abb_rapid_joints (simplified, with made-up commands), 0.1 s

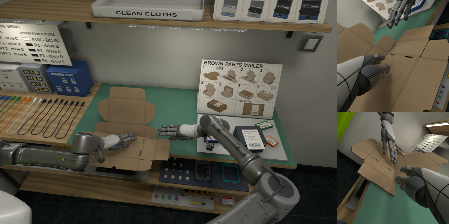R joints 50 63 -53 90 121 -50 -66, 662 -258 856, 13 25 -96, 15 95 27, 40, tips 30 104 101, 29 155 105, 5 166 110, -19 156 106. L joints 55 45 -76 123 27 -65 65, 571 30 844, 4 -2 -100, -84 54 -5, 41, tips 30 -102 104, 29 -155 104, 5 -164 111, -19 -155 108. Torso joints 690. Base. Camera 54 -270 1661, 71 8 -70, 11 -99 0
T_ROB_R: MoveAbsJ [50.1,63.1,-52.7,90.1,121.0,-50.3,-65.6], v10, fine, tool0;
T_ROB_R: g_MoveTo 39.8;
T_ROB_R: Set_thumb [30.4,104.4,101.4];
T_ROB_R: Set_index [28.6,155.0,104.7];
T_ROB_R: Set_middle [4.6,165.8,110.1];
T_ROB_R: Set_ring [-18.6,156.2,105.6];
T_ROB_L: MoveAbsJ [55.5,44.5,-76.2,122.5,26.8,-65.4,65.1], v10, fine, tool0;
T_ROB_L: g_MoveTo 41.1;
T_ROB_L: Set_thumb [29.8,-102.4,103.6];
T_ROB_L: Set_index [28.6,-155.0,104.3];
T_ROB_L: Set_middle [4.6,-164.5,111.0];
T_ROB_L: Set_ring [-18.5,-154.6,108.0];
Set_torso [689.8];
Set_base [0.0,0.0,0.0];

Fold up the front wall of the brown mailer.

T_ROB_R: MoveAbsJ [45.2,70.9,-52.5,104.2,120.3,-41.7,-63.0], v600, fine, tool0;
T_ROB_R: g_MoveTo 39.9;
T_ROB_R: Set_thumb [30.4,103.7,102.1];
T_ROB_R: Set_index [28.8,155.1,104.1];
T_ROB_R: Set_middle [4.6,165.1,109.9];
T_ROB_R: Set_ring [-18.6,156.3,105.4];
T_ROB_L: MoveAbsJ [57.6,49.3,-77.2,120.8,33.8,-54.5,54.2], v200, fine, tool0;
T_ROB_L: g_MoveTo 39.8;
T_ROB_L: Set_thumb [30.5,-104.3,100.8];
T_ROB_L: Set_index [28.6,-155.1,104.2];
T_ROB_L: Set_middle [4.8,-165.3,109.7];
T_ROB_L: Set_ring [-19.0,-156.8,104.9];
